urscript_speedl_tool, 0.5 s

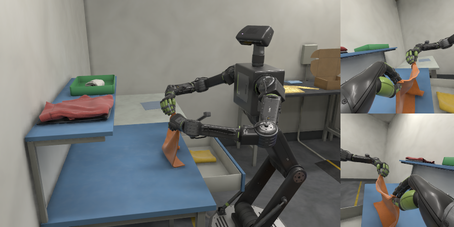R 9 532 1625, 23 70 -68, -45 -54 -71, 2, tips 14 39 125, 21 55 126, 3 56 125, -13 50 122, -28 51 109. L 42 531 1390, 2 69 72, 62 56 -55, 1, tips 14 -42 123, 21 -58 126, 4 -57 125, -13 -52 121, -28 -54 109. Base. Camera 1574, 0 31 95, 100 1 0

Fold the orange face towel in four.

speedl(in_tool([0.061, 0.042, -0.063, -0.23, 0.17, 0.39]), a=5) # right
rq_move(255) # right
set_thumb([0.000, 0.000, 0.000]) # right
set_index([0.000, 0.000, 0.000]) # right
set_middle([0.000, 0.000, 0.000]) # right
set_ring([0.000, 0.000, 0.000]) # right
set_little([0.000, 0.000, 0.000]) # right
speedl(in_tool([0.057, -0.041, -0.060, 0.22, 0.17, -0.41]), a=5) # left
rq_move(255) # left
set_thumb([0.000, 0.000, 0.000]) # left
set_index([0.000, 0.000, 0.000]) # left
set_middle([0.000, 0.000, 0.000]) # left
set_ring([0.000, 0.000, 0.000]) # left
set_little([0.000, 0.000, 0.000]) # left
set_base([0.000, 0.000, 0.000])
